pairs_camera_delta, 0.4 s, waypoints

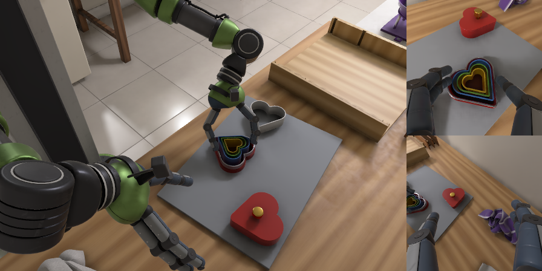R -24 127 519, 71 47 53, 8 69 -72, 126, tips 0 -75 146, 12 74 147, -12 74 147. L 77 15 844, 18 98 10, -98 18 -7, 80, tips 0 49 145, 12 -48 147, -12 -48 147. Camera 709, 0 -64 -77

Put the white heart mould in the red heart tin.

R: position x=+0 y=+0 z=+0 | L: position x=+0 y=-5 z=-5 grip=+1 thumb thumb_x=+0 thumb_y=+0 thumb_z=+0 index index_x=+0 index_y=-1 index_z=+0 middle middle_x=+0 middle_y=-1 middle_z=+0
